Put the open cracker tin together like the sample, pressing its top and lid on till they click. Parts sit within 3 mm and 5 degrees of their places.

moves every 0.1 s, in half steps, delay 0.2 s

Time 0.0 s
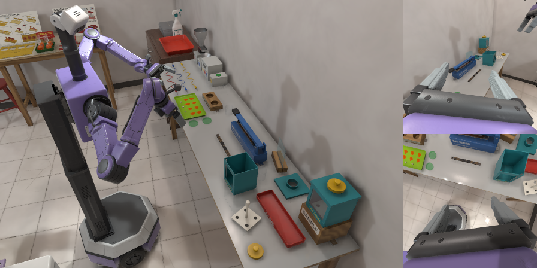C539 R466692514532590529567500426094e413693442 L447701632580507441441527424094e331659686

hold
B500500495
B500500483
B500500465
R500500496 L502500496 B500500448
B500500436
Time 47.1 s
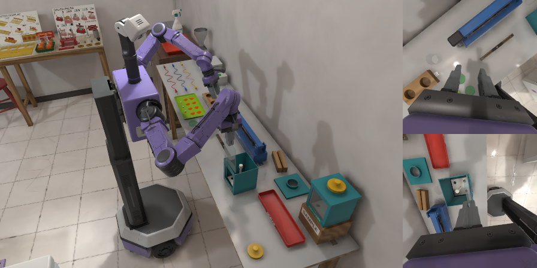C539 R524713495504600493407501463003e464695451 L515724613529594482449500414041e437652677

R499512497504508502500
R500512496504504502500
R502510496504502502500
hold
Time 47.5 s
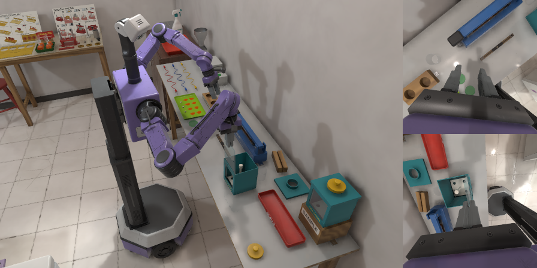C539 R524714495503600494406501467003e463696451 L515724613529594482449500414041e437652677

hold
hold
R502516496504500502500
R503532493507500503500
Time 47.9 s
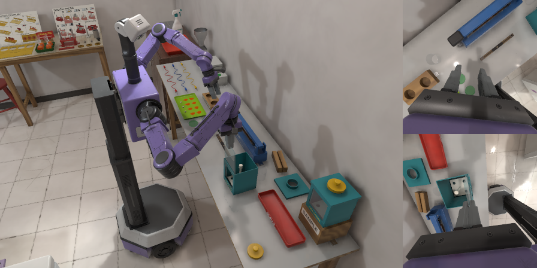C539 R524716495502600495406501467003e463696451 L515724613529594482449500414041e437652677

R504550491509498504500
R504558491507498503500
R502572495
R501580498
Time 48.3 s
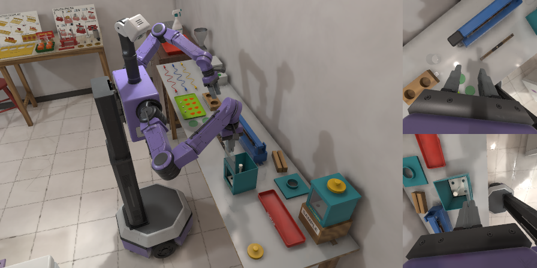C539 R525723493500600500406500466003e460699450 L515724613529594482449500414041e437652677

R500584500
R500576500
R500562500
R497544501
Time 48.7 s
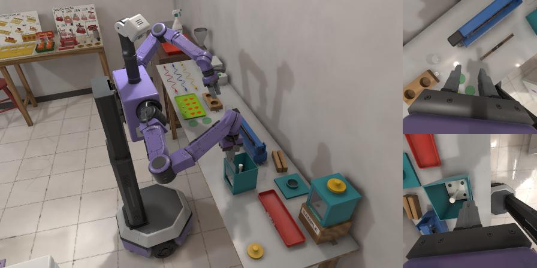C539 R525738493500600500406500466003e456703450 L515724613529594482449500414041e437652677

R497524501
hold
R500500500
hold
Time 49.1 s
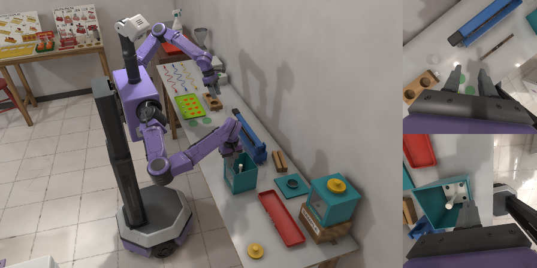C539 R525743493500600500406500466003e455705449 L515724613529594482449500414041e437652677

hold
hold
R500500500500498500519
hold
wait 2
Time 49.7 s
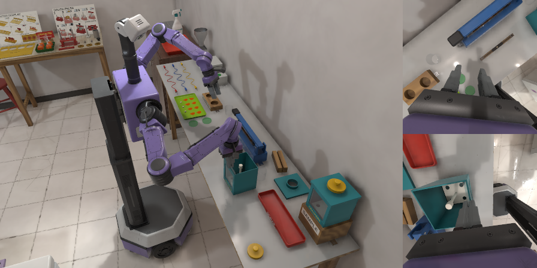C539 R525743493500600500406500466020e455705449 L515724613529594482449500414041e437652677

hold
hold
R504478500498496499540
R513458499496490498540
R540448498493478497540
